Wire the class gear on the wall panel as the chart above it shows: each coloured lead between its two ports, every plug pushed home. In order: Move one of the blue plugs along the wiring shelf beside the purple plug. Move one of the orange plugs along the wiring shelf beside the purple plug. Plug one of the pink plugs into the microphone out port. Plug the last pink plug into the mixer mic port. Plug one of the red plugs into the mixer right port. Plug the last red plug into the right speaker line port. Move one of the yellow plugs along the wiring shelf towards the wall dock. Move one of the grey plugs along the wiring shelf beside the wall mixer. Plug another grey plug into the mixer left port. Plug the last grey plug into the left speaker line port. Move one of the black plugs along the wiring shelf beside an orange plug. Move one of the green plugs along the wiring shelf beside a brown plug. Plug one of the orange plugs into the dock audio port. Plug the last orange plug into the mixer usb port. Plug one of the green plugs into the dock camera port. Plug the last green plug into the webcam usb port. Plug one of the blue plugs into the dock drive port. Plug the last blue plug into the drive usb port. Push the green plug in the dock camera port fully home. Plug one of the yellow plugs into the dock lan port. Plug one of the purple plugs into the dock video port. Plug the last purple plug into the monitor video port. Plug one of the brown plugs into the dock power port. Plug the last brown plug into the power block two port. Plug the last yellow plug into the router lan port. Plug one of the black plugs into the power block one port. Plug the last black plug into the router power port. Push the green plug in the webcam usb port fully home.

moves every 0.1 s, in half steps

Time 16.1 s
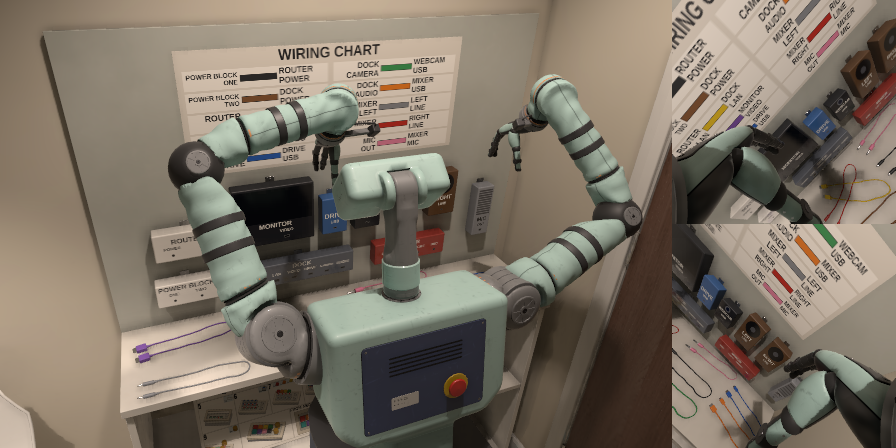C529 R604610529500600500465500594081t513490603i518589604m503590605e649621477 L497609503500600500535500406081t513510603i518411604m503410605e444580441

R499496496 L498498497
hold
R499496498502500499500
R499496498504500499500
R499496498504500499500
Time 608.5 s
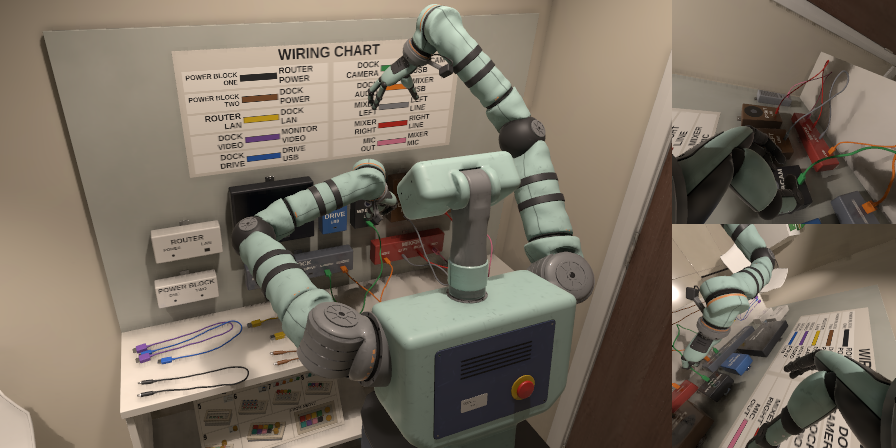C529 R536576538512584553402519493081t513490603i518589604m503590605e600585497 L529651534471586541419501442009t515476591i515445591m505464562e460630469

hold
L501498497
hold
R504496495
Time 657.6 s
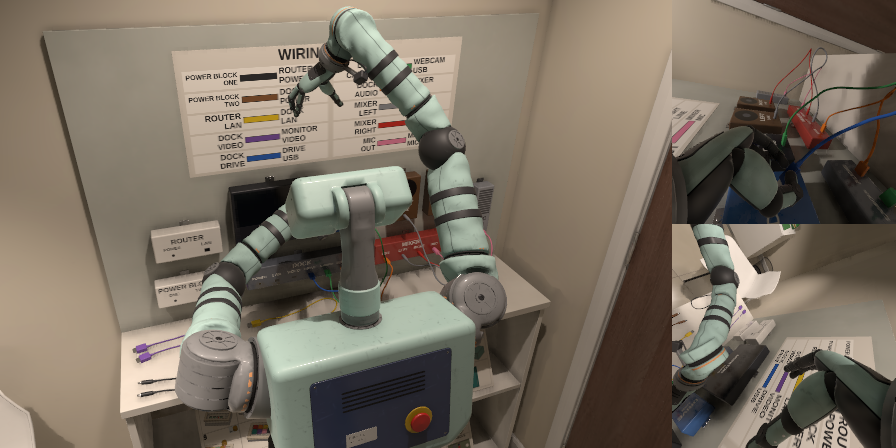C529 R491576521512584553402518493081t513490603i518589604m503590605e555585480 L506665545488584553409512460003t517472591i515452592m505462552e443655464

hold
hold
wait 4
L498496497
L494496495 B500498500
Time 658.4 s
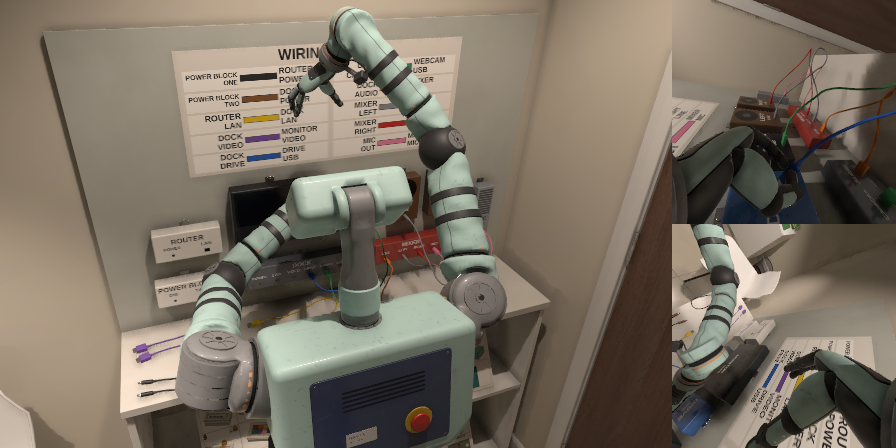C529 R491576521512584553402518493081t513490603i518589604m503590605e555585480 L505665545488584553409512460003t517472591i515452592m505462552e443655464

L491496494 B500495500
L490496492 B500493500
L487498492 B500492500
L482498491 B500490500
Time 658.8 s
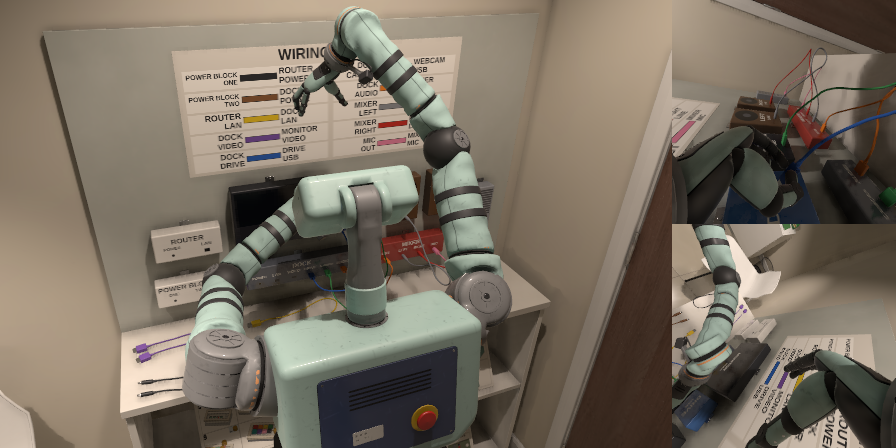C529 R494576522512584553402518493081t513490603i518589604m503590605e557585481 L506665545488584553409512460003t517472591i515452592m505462552e443656464

L479498490 B500488500
L476496490 B500487500
L475496488 B500486500
L474498487 B500485500
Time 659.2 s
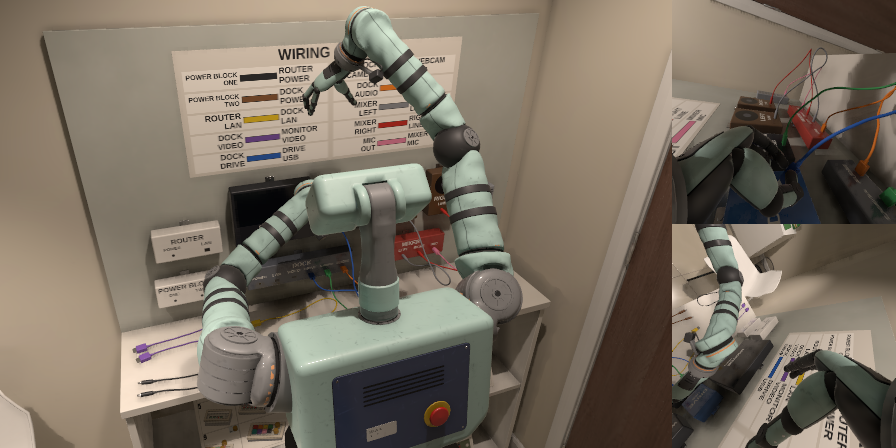C529 R499576524512584553402518493081t513490603i518589604m503590605e562585483 L506665545488584553409512460003t517472591i515452592m505462552e443658465

L472498488 B500484500
L472496488 B500484500
L474496487 B500485500
L474498487t500488494 B500486499
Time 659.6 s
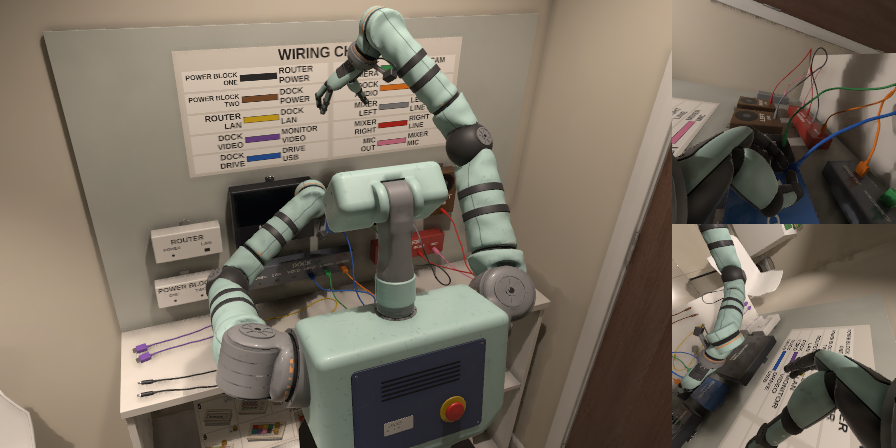C529 R506576527512584553402518493081t513490603i518589604m503590605e569585485 L506665545488584553409512460003t517472591i515452592m505462552e444659465

L474496487 B500486499
L473496489 B500487500
L479498490 B500488500
L480498489 B500489500
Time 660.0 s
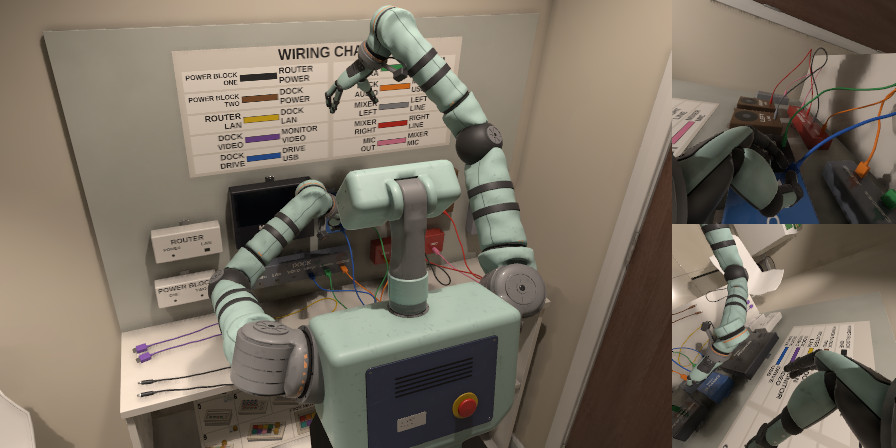C529 R512576529512584553402518493081t513490603i518589604m503590605e575585487 L506665545488584553409512460003t517472591i515452592m505462552e445660465

L484496491 B500491500
L488496494e498508497 B501493500
L490496492 B501495500
L492498496
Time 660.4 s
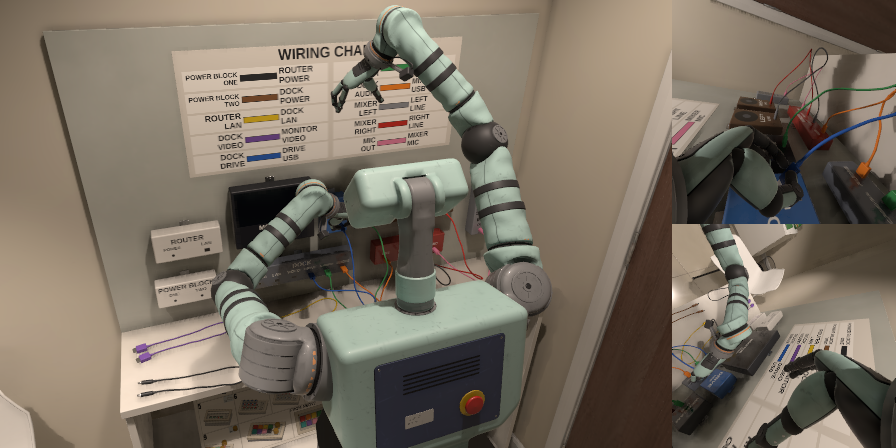C529 R515576530512584553402518493081t513490603i518589604m503590605e578585489 L507665545488584553409512460003t517472591i515452592m505462552e447661465

hold
hold
hold
hold
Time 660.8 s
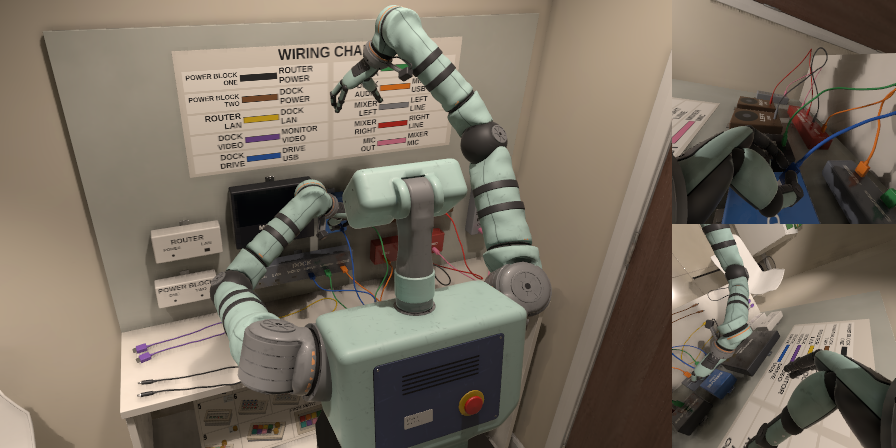C529 R514576530512584553402519493081t513490603i518589604m503590605e578585489 L506665545488584553409512460003t517472591i515452592m505462552e447661465

hold
hold
hold
hold
R514516510498496501500 L500502500492500503500
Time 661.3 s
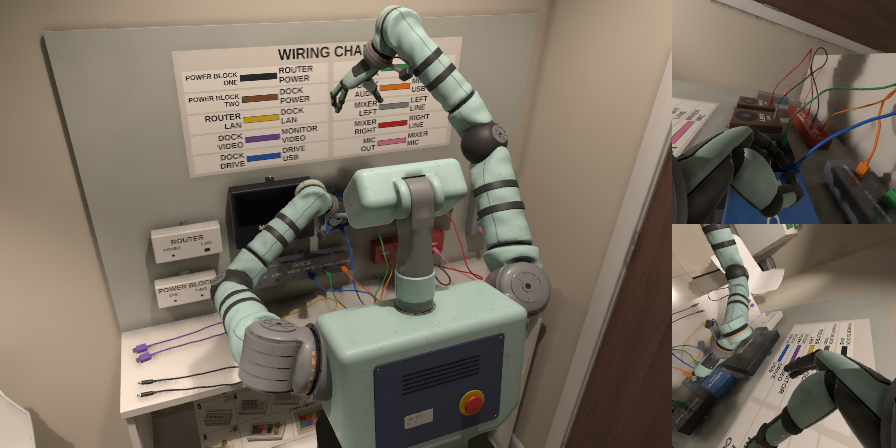C529 R514576530512584553402518493081t513490603i518589604m503590605e578585489 L506665545488584553409512460003t517472591i515452592m505462552e447661465

R529534524496494501500 L499506503485500506500
R543550538493492500500 L502510506478500508500t499488494
R548558545493490500500 L502512506475500510500
R551560545491488501500 L500514507474500511500
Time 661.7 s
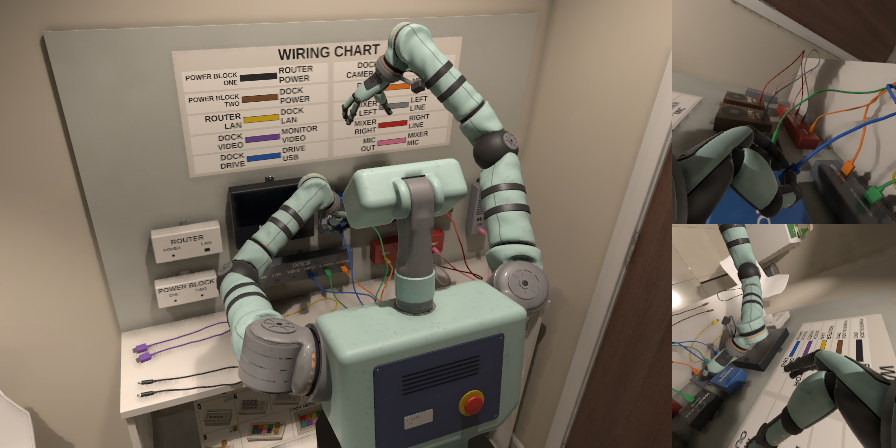C529 R522587538509586550403518487081t513490603i518589604m503590605e588592497 L506668546483591539409501459003t516472591i515452592m505462552e451656468

R549560544490488500500 L497514507472500509500
R547562543490488500500 L497512502474500508500t501486492i503512492m500500501
R547562543493488500500 L498510501480500509500t501484490i503514490
R548562545493490500500 L498506501485500506500t502482489i504516489
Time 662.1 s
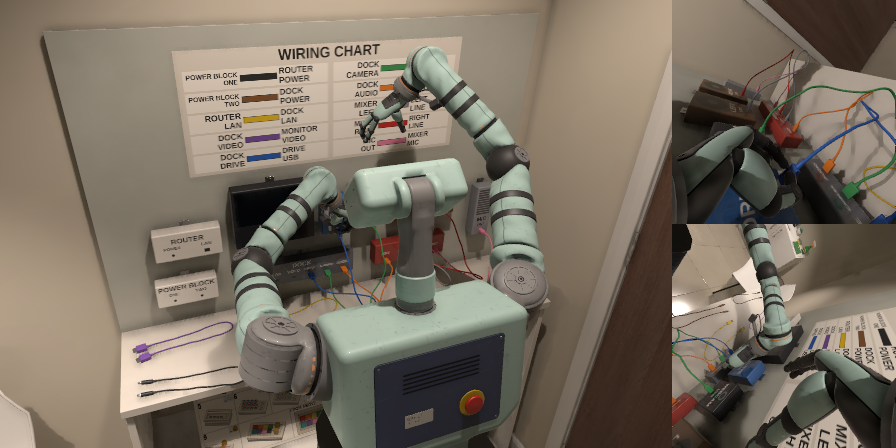C529 R533601548504589545404516476081t513490603i518589604m503590605e598603503 L505672547477595521409487460003t516472591i515452592m505462553e458650472

R548562545490490500500 L500504500488500504500t502480487i504518487
R548560545490488500500 Li504517488
R545560544492488498500 L498498497t500485491i503513491m500500499
R542556539494490499500 L497496495501500502500t500488493i502510493
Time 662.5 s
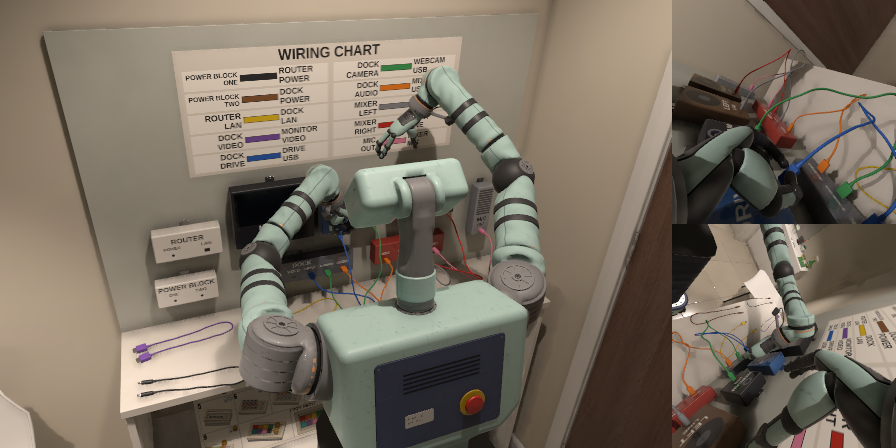C529 R544616559500592539407514467081t513490603i518589604m503590605e603612507 L505673548475596516409483461003t516472591i515452592m505462553e462648473

R537548533494492499500
R530538526494494499500 Li502510494
R521528520497494499500
R510514508 L498498497
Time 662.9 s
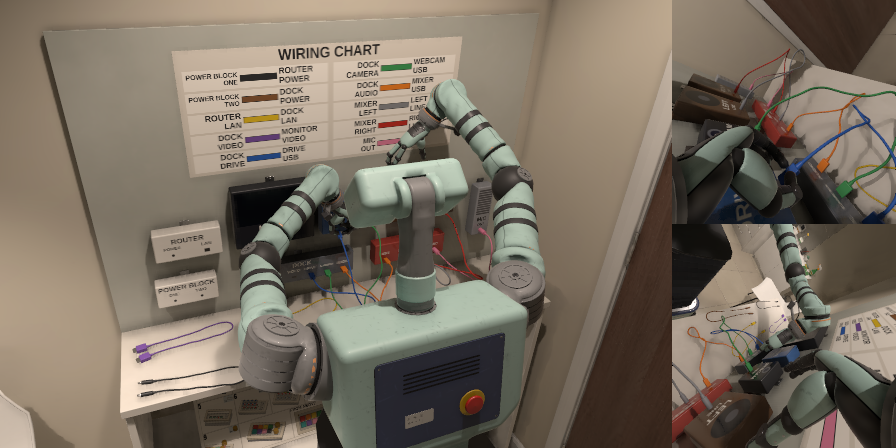C529 R550625565498594535409512462081t513490603i518589604m503590605e603617508 L505673548474595516409482461003t516472591i515452592m505462552e461648473

hold
R499496496
L499496496
hold
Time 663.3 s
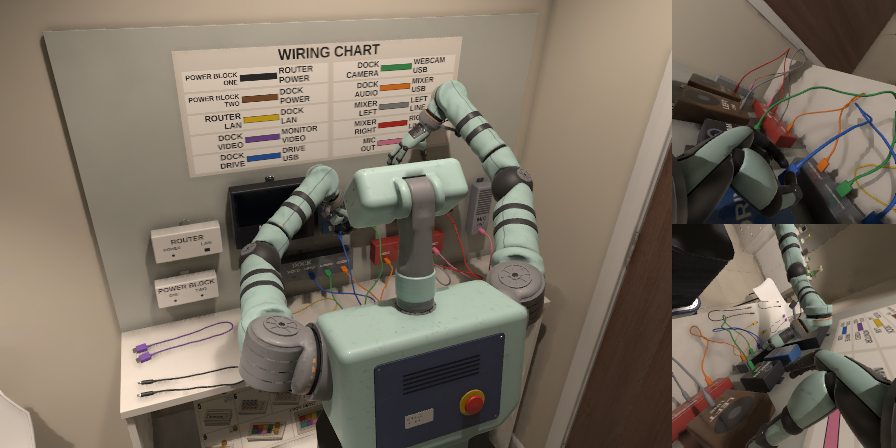C529 R551626566498594535409513461081t513490603i518589604m503590605e604618508 L505673548474595516409482461003t516472591i515452592m505462552e461648473

hold
hold
hold
hold
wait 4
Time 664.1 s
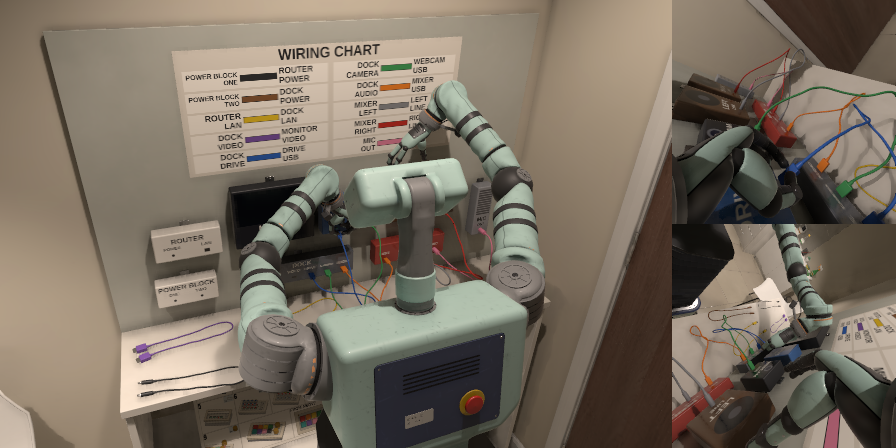C529 R551626566498594535409513461081t513490603i518589604m503590605e604618509 L505673548474595516409482461003t516472591i515452592m505462552e462648473

R498504472505502507500t500501501i500499501m500498500
R499512445511502512500t500507501i500493501m500493500e582528485
R499518425516502516500t500511501i500488501m500488500
R499522413517502518500t500514501i500490500m500488500
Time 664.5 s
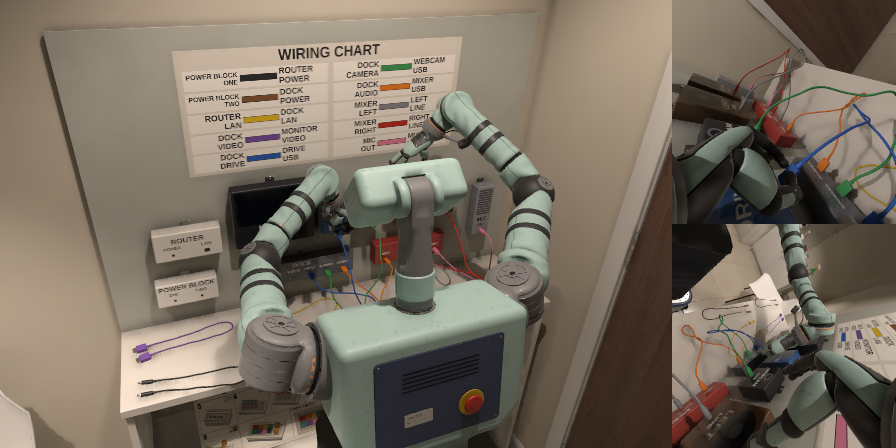C529 R551629557492590542407509463074t513496604i518582607m503583605e619623505 L505673548475595516409482461003t516472591i515452592m505462552e462648473

R494526410516502520500t500513500i500494499m500488500
R486532413516500520500t500512500i500493499m500488500
R473540422515500514500t500512500i500489500m500488500
R461546432512500511500t500513500i500489500m500488500
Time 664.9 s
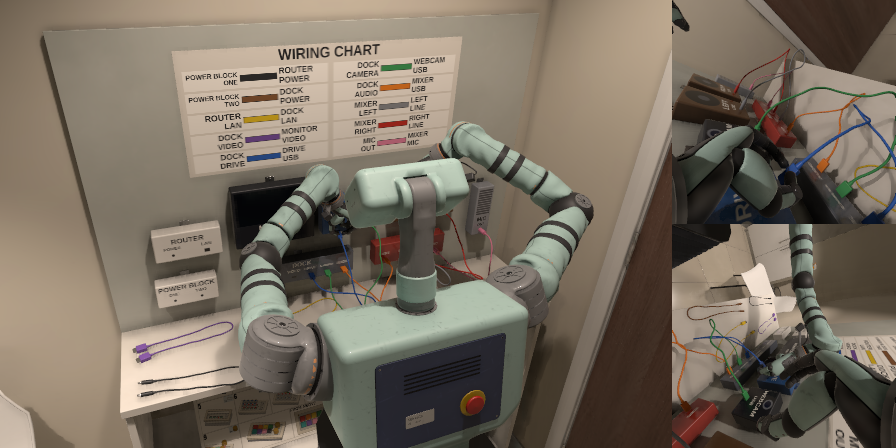C529 R548636540482582554406502466047t513511605i518571606m503568605e635628496 L505673548474595516409482461003t516472591i515452592m505462552e462648472

R453550442511498509500t500511500i500489500m500488500
R448552449512498506500t500505500i500492500m500495500
R446554453511498505500t500503500i500494500m500495500
R444554454511498505500t500502499i500497499m500498499
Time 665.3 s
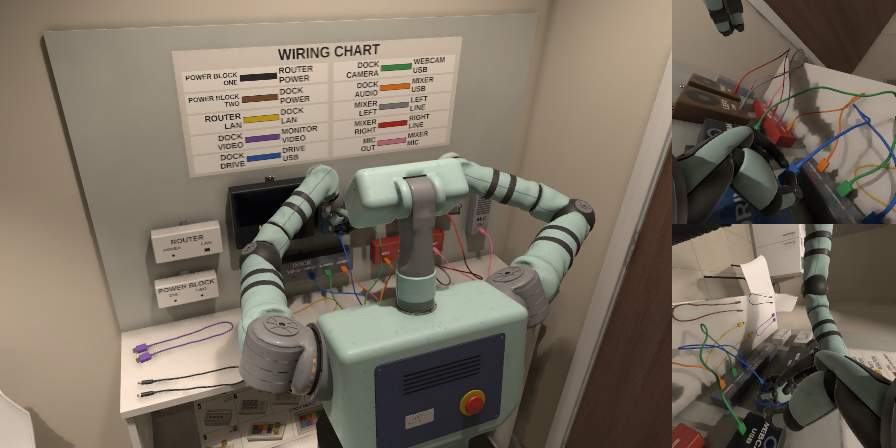C529 R537648529478576562406500466027t513520605i518560606m503559605e636632496 L505673548474595516409482461003t516472591i515452592m505462552e462648473

R444556458511498505500t501514496i500491497m500494498
R444560468509500503500t500502500i500498500m500499500
R445562487507500503500t501510497i500493498m500497499
R446564503507498503500t499495502i500503502m500502501
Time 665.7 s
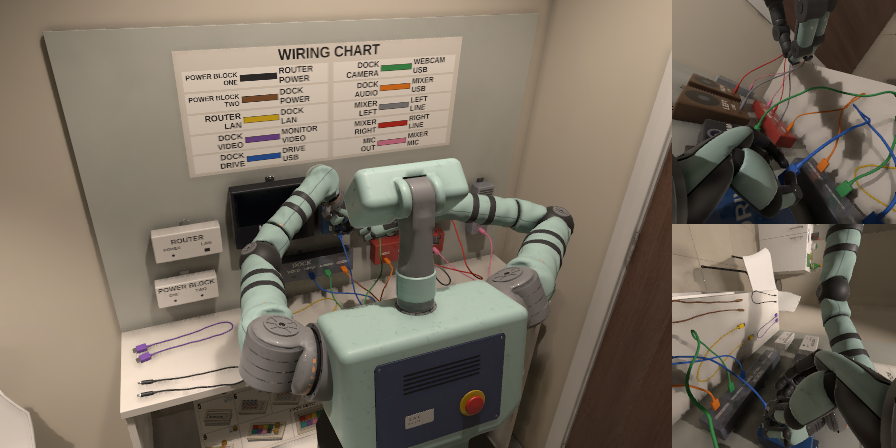C529 R524662524476571567406500466016t513527603i518554604m503555605e628641503 L505673548474595516409482461003t516472591i515452592m505462552e462648473

R447566512507500503500i500502501
R449564518507500503500
R457558525
R468550527503500501500
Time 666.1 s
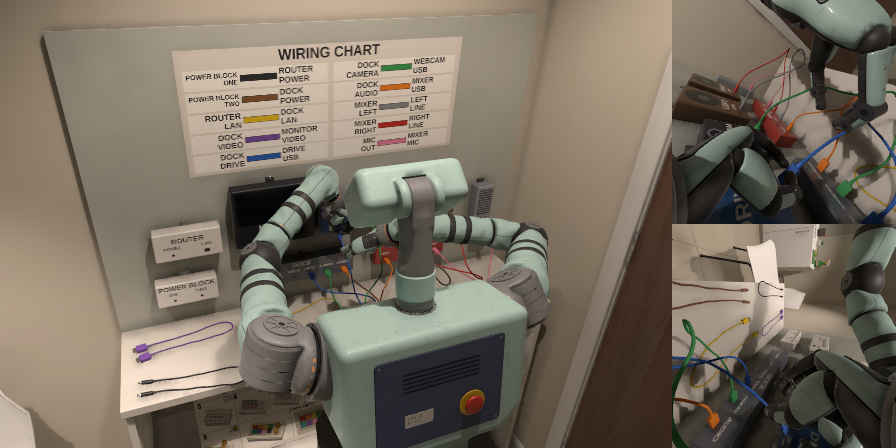C529 R514677528474568569406500465021t512523605i518556605m503557605e618654507 L505673548474595516409482461003t516472591i515452592m505462552e462648473

R479538526
R487526526
R491518523
R494514516
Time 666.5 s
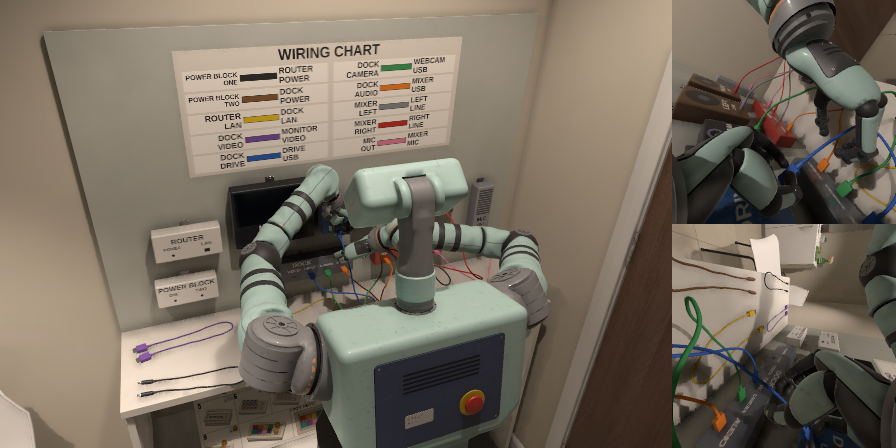C529 R510684534474567569406500465021t512523605i518556605m503557605e615659508 L505673548474595516409482461003t516472591i515452592m505462552e462648473

hold
hold
hold
hold
R499498498
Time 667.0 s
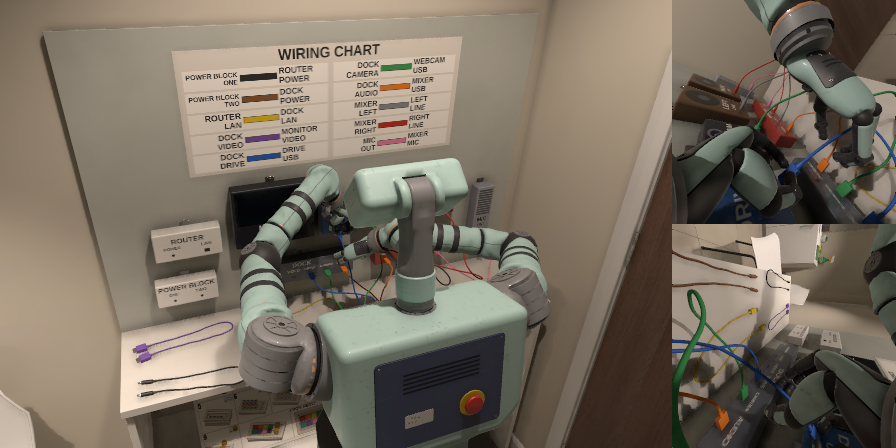C529 R510685535474567570406500465021t512523605i518556605m503557605e615660508 L505673548474595516409482461003t516472591i515452592m505462552e462648473

R497496499 Lt499488493m500500501
hold
hold
hold
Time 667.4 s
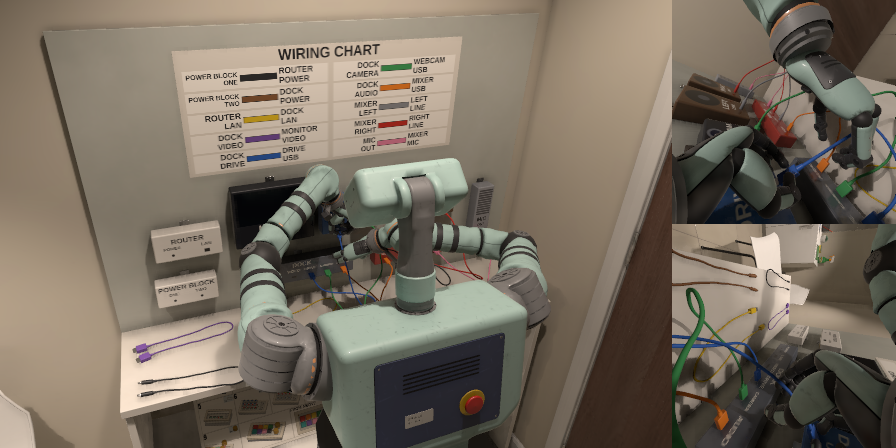C529 R510685536474567569406500465021t512523605i518556605m503557605e614660508 L505673548474595516409482461003t514472591i515452593m505462553e462648473

hold
hold
Rt500503500i500498500m500499500
Rt500506500i500495500m500495500
Ri500495500
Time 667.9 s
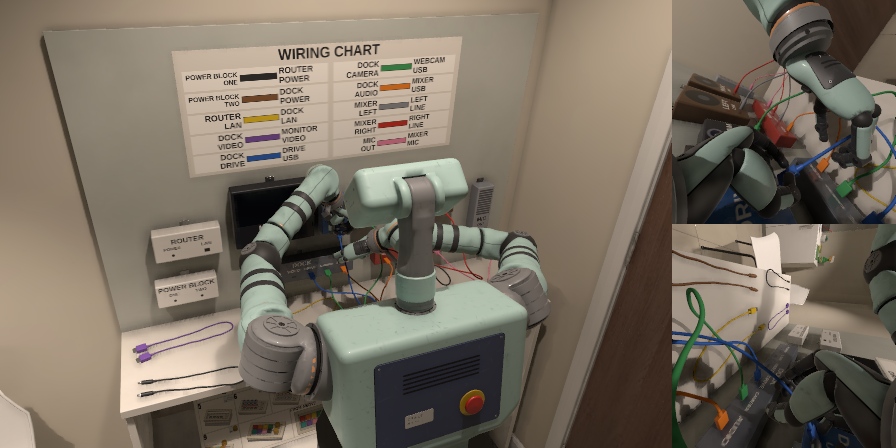C529 R510685536474567569406500465015t512526605i518553606m503554605e614660508 L505673548474595516409482461003t514472591i515452593m505462553e462648473

Rt500506500i500494500m500495500
Rt500505500i500494500m500495500
Rt500505500i500494500m500495500
Rt500505500i500494500m500495500
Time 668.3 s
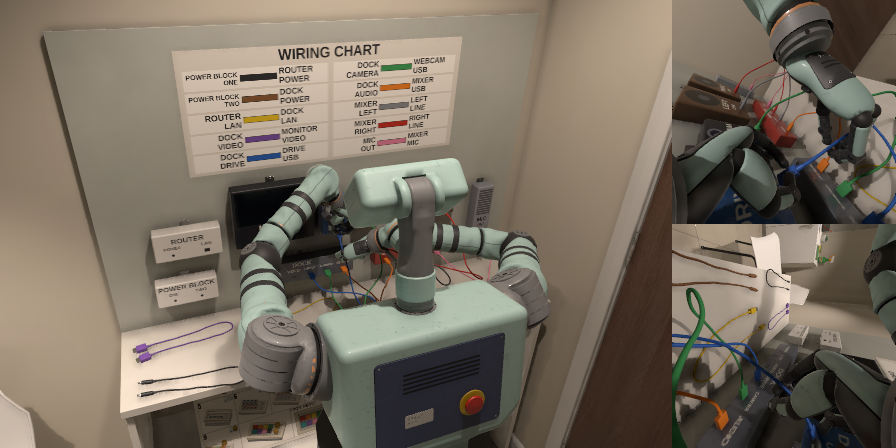C529 R510685536474567569406500465004t512531605i518548606m503549605e614660508 L505673548474595516409482461003t514472591i515452593m505462553e462648473

Rt500506500i500494500m500495500
Rt500506500i500494499m500495500
Rt500506500i500493498m500495500
Rt500506499m500495500
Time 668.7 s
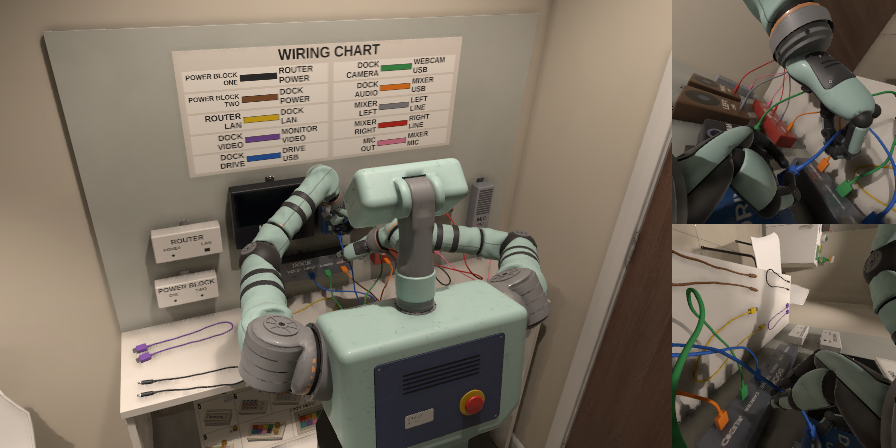C529 R510685536474567569406500465000t512535606i518542606m503543606e614660508 L505673548474595516409482461003t514472591i515452593m505462553e462648473

Rm500494500
Rt502517494i498491496m500496497
Rt504531486i497482491m501492494
Rt507542475i496474484m501488491
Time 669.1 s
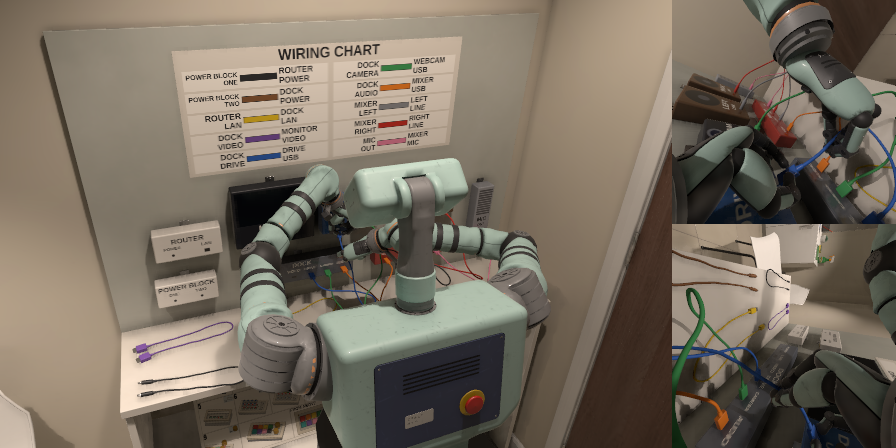C529 R510685536474567569406500465000t511538605i517541605m503541605e614660508 L505673548474595516409482461003t514472591i515452593m505462553e462648473

R499494496t508540475
R500488493
R502484489497500499500
R502482489
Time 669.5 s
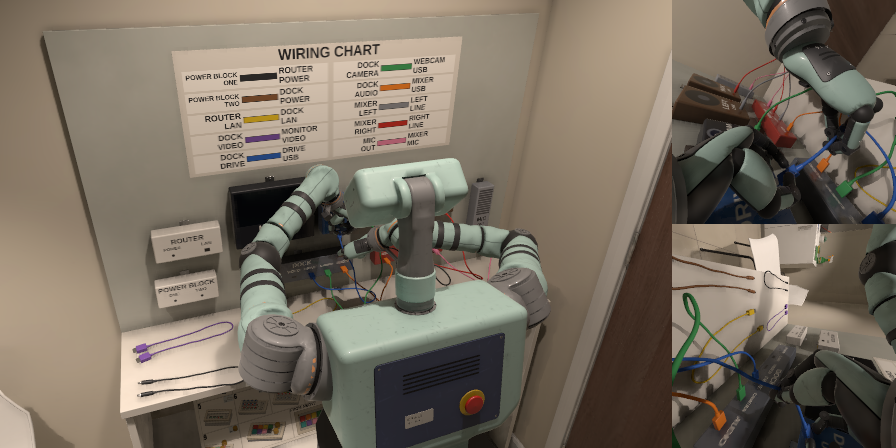C529 R510683534474568569406500465000t512542604i518540605m504540604e615658508 L505673548474595516409482461003t514472591i515452593m505462553e462648473

R502480489
R502478489499500498500 L498494497503500501500
R500476490 L499492496
R500476493497500499500 L499492496503502501500
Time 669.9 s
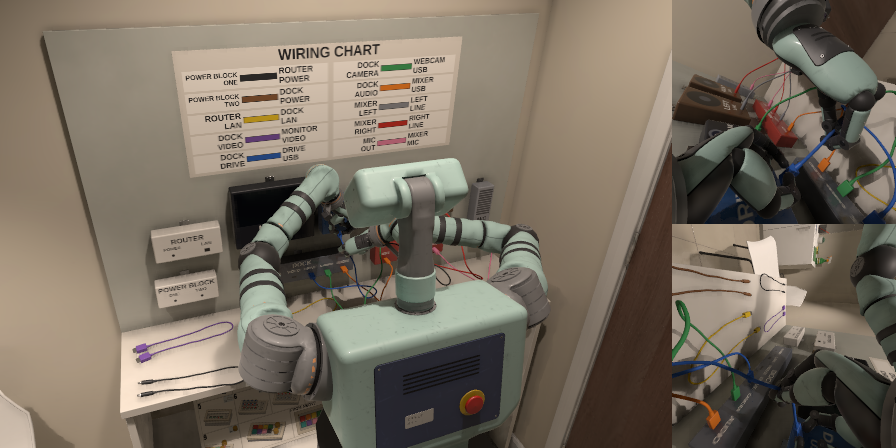C529 R510679533475569568406500465000t512542604i518540605m504540604e615655509 L505672548474595517409483461003t514472591i515452593m505462553e461648472

R499476496 L498492497504502502500t502488493
R499478496497498499500
R499480496 L499494496503500501500
R499482496 L499494496503500501500
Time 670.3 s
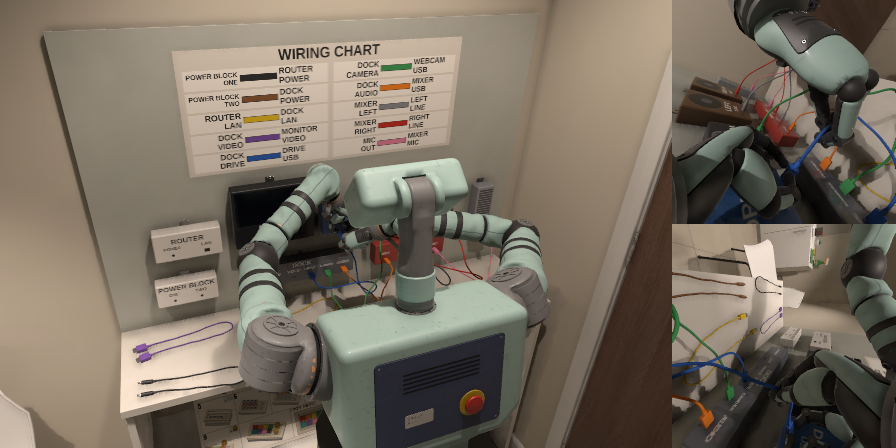C529 R511675533474570566406499465000t512542604i518540605m504540604e615652509 L505672548473594520409483462003t514472591i515452593m505462553e461648472

L499494496503500501500
R498494497
hold
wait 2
L499498498502500499500
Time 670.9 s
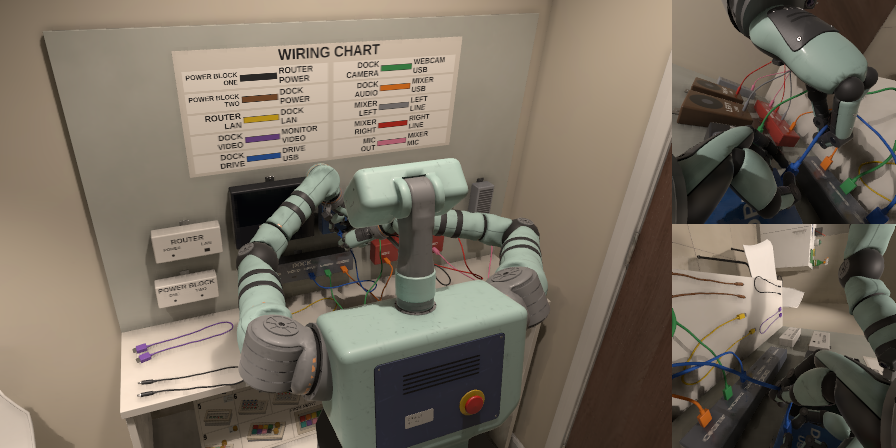C529 R510674533474570566406499465000t512542604i518540605m504540604e615651509 L505671548473594521409483461003t514472591i515452593m505462553e460648472

R499496498 L497498499505500497500
R497496499 L496496498508500494500
R496496501 L494496499508498494500
L494498499508498494500
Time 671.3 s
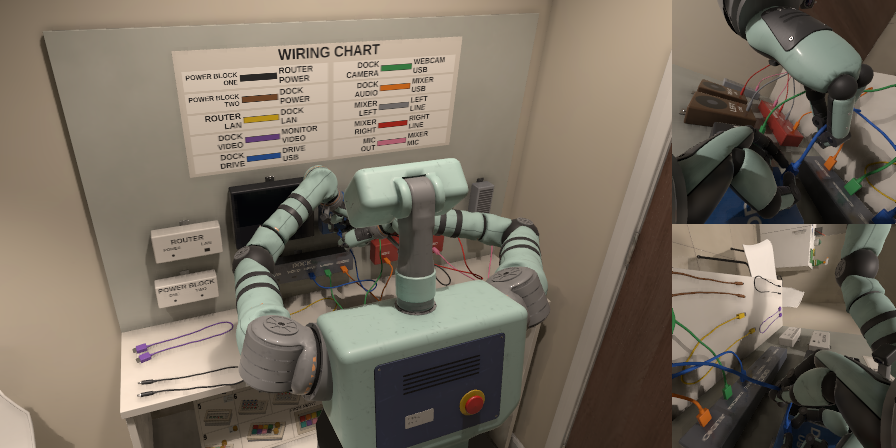C529 R510674533474570566406499465000t512542604i518540605m504540604e614651509 L505671548476594525409487460003t514472591i515452593m505462553e458650471

R497496499 L497498499507500493500
R497496499 L496498501507500493500
R497496499 L496498501508500494500
R497496499 L497496499507500495500
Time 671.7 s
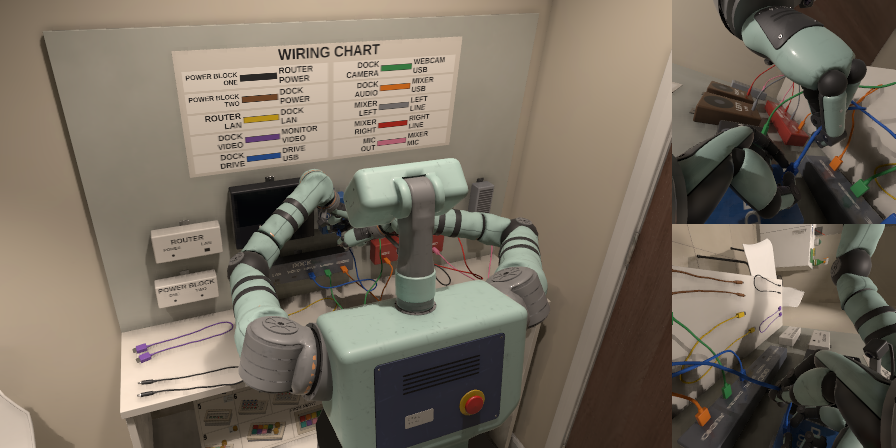C529 R510674534474570566406499465000t512542604i518540605m504540604e614651509 L504672549480594529409493460003t514472591i515452593m505462553e455653470

L497498499505498497500
hold
hold
hold
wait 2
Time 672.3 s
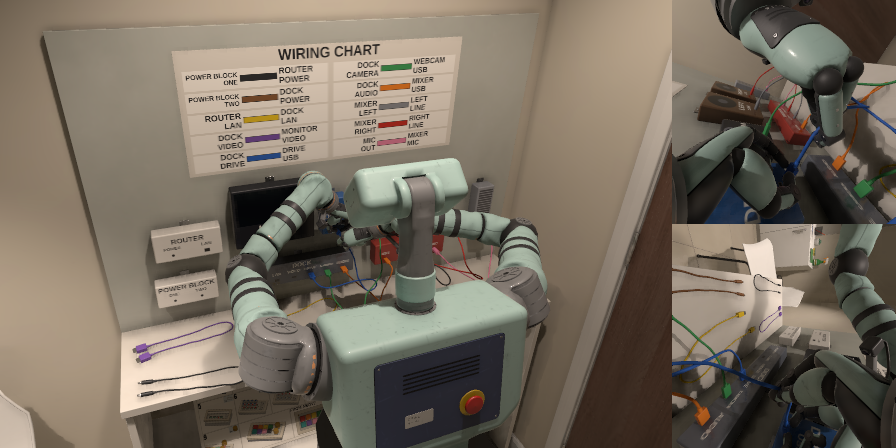C529 R509674534474570566406499465000t512542604i518539605m504540604e614651510 L504672550482593532409496459003t514472591i515452593m505462553e454654470

Lt503488494
hold
hold
R499496498 L499496496t501490495i502509495
